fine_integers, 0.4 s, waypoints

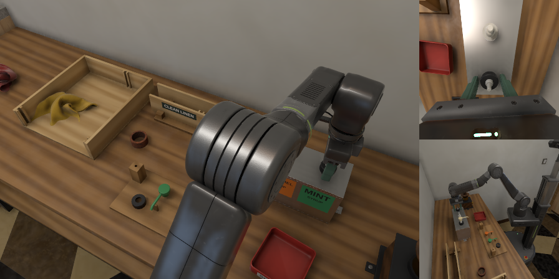R 705 75 157, 0 0 -100, 91 42 0, 48. Camera 184 -73 805, 44 48 -76, 73 -68 -1
70501,7501,15710,16895,26467,-28,4837

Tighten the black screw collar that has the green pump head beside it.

70476,7507,15718,6938,30647,-52,4837
